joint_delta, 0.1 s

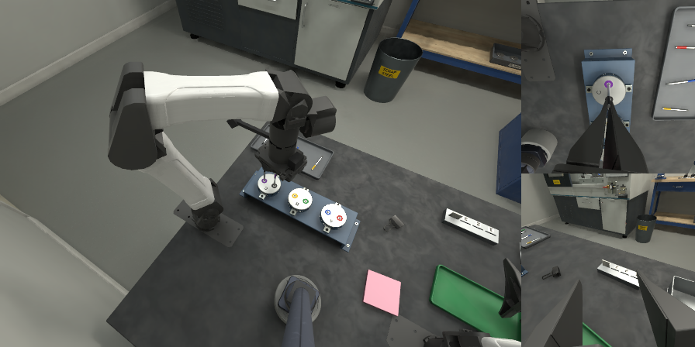R joints -65 3 143 61 18 54, 283 -368 128, 80 53 -27, 58 -81 14, 75. L joints 42 -15 116 79 90 -61, 219 208 127, -1 0 -100, 97 -23 -1, 4. Camera -99 36 633, 48 28 -83, 51 -86 0

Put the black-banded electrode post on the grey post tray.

L465533475492499701496
